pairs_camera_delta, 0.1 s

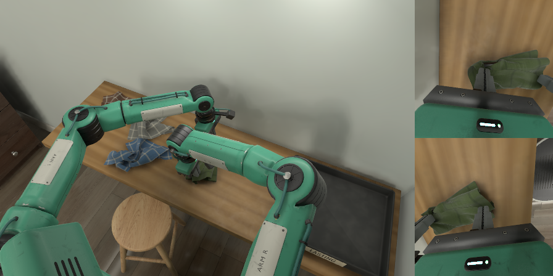R -39 121 1002, 17 55 81, -41 79 -45, 2. L 21 7 1082, 20 65 73, -44 72 -53, 2. Base. Camera 927, 0 -60 -80

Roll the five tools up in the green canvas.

R: position x=+0 y=+0 z=+0 grip=-1 | L: position x=+1 y=+0 z=+0 rotation rx=+0.0 ry=+0.0 rz=+0.1 grip=-2 | base forward=+0 left=+0 turn_left=+0.0
